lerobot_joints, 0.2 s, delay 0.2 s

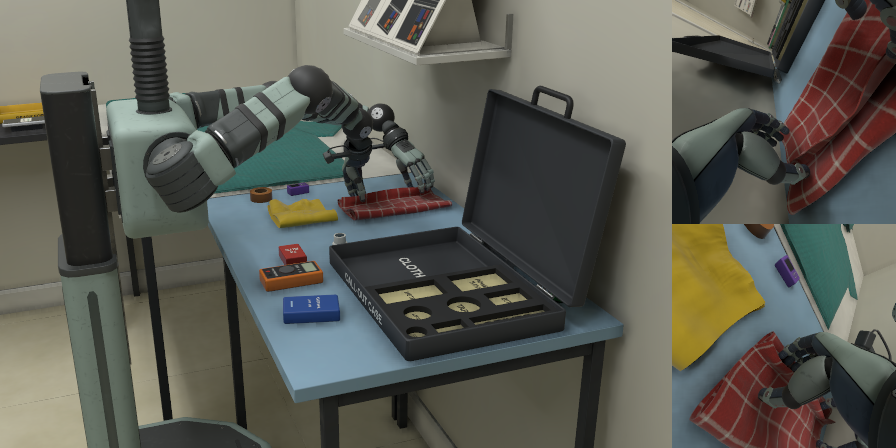R joints 118 -13 48 69 22 -29 -78, 519 135 835, 17 -21 -96, 3 98 -20, 48, tips 13 9 104, 18 70 105, 3 70 105, -11 70 102. L joints 97 16 18 32 -49 -47 -60, 675 146 833, 26 -18 -95, -12 97 -21, 49, tips 13 -9 105, 18 -70 105, 3 -70 105, -10 -70 102. Torso joints 612. Base. Camera -75 -1584 1484, 28 89 -37, 95 -31 -2
{"right_j1.pos": 117.9, "right_j2.pos": -13.1, "right_j3.pos": 48.2, "right_j4.pos": 69.4, "right_j5.pos": 21.8, "right_j6.pos": -29.4, "right_j7.pos": -78.3, "right_grip.pos": 60, "right_thumb_x.pos": 12.8, "right_thumb_y.pos": 9.2, "right_thumb_z.pos": 104.4, "right_index_x.pos": 17.7, "right_index_y.pos": 69.8, "right_index_z.pos": 105.2, "right_middle_x.pos": 3.1, "right_middle_y.pos": 70.2, "right_middle_z.pos": 105.1, "right_ring_x.pos": -10.8, "right_ring_y.pos": 69.7, "right_ring_z.pos": 102.5, "left_j1.pos": 96.7, "left_j2.pos": 16.4, "left_j3.pos": 18.1, "left_j4.pos": 32.1, "left_j5.pos": -48.5, "left_j6.pos": -46.9, "left_j7.pos": -60.2, "left_grip.pos": 61, "left_thumb_x.pos": 12.7, "left_thumb_y.pos": -8.6, "left_thumb_z.pos": 104.7, "left_index_x.pos": 17.8, "left_index_y.pos": -70.4, "left_index_z.pos": 105.4, "left_middle_x.pos": 3.3, "left_middle_y.pos": -70.1, "left_middle_z.pos": 105.0, "left_ring_x.pos": -10.2, "left_ring_y.pos": -70.1, "left_ring_z.pos": 102.1, "t1.pos": 612.2, "forward.pos": 0.0, "left.pos": 0.0, "turn_left.pos": 0.0}

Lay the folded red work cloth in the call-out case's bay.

{"right_j1.pos": 117.2, "right_j2.pos": -11.6, "right_j3.pos": 49.1, "right_j4.pos": 70.3, "right_j5.pos": 20.2, "right_j6.pos": -27.7, "right_j7.pos": -78.3, "right_grip.pos": 61, "right_thumb_x.pos": 12.9, "right_thumb_y.pos": 8.7, "right_thumb_z.pos": 104.4, "right_index_x.pos": 17.7, "right_index_y.pos": 69.9, "right_index_z.pos": 105.2, "right_middle_x.pos": 3.1, "right_middle_y.pos": 70.4, "right_middle_z.pos": 105.1, "right_ring_x.pos": -10.9, "right_ring_y.pos": 70.4, "right_ring_z.pos": 102.5, "left_j1.pos": 98.4, "left_j2.pos": 15.7, "left_j3.pos": 15.2, "left_j4.pos": 32.8, "left_j5.pos": -48.1, "left_j6.pos": -47.0, "left_j7.pos": -59.7, "left_grip.pos": 61, "left_thumb_x.pos": 12.8, "left_thumb_y.pos": -8.2, "left_thumb_z.pos": 104.7, "left_index_x.pos": 17.8, "left_index_y.pos": -70.5, "left_index_z.pos": 105.3, "left_middle_x.pos": 3.2, "left_middle_y.pos": -70.0, "left_middle_z.pos": 104.9, "left_ring_x.pos": -10.1, "left_ring_y.pos": -70.6, "left_ring_z.pos": 102.1, "t1.pos": 612.2, "forward.pos": 0.0, "left.pos": 0.0, "turn_left.pos": 0.0}
